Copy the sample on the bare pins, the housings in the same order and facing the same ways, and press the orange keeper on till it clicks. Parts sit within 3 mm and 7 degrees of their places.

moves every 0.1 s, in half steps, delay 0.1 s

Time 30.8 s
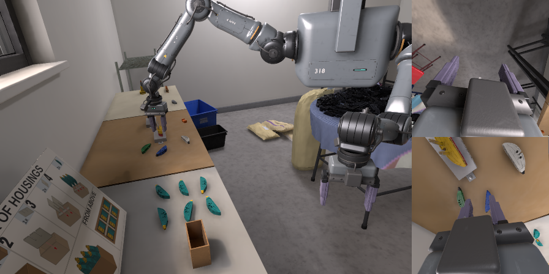C524 R437614525499600500599501484040e495489529 L582620385500600500405500531094e645594443

R515544442498526499500
R507564470498516499500
R503558490500508500500
R501538498
R498518499
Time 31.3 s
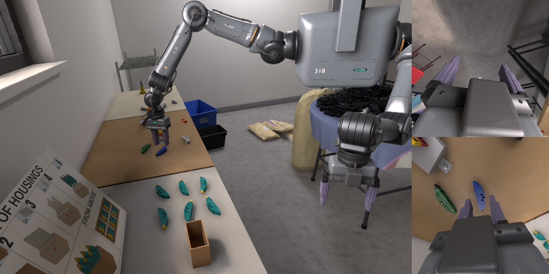C524 R441626512500600500593500464040e490497527 L582620385500600500405500531094e645594443

hold
hold
hold
R500512500
R500526500
R500528500
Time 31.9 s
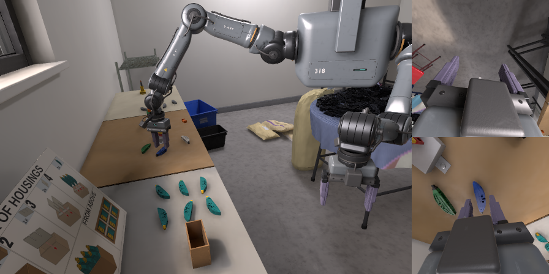C524 R440629512500600500593500464040e489500527 L582620385500600500405500531094e645594443

R500522500
R501514498
R500504500
hold
R500500500500500500478
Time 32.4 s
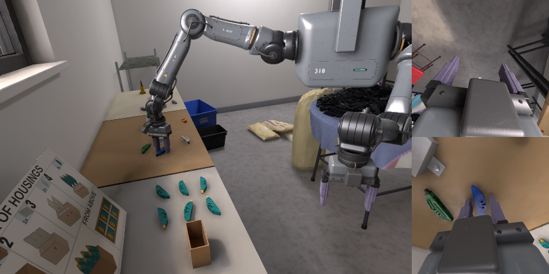C524 R440634511500600500593500464040e488504527 L582620385500600500405500531094e645594443

R500500500
hold
hold
hold
hold
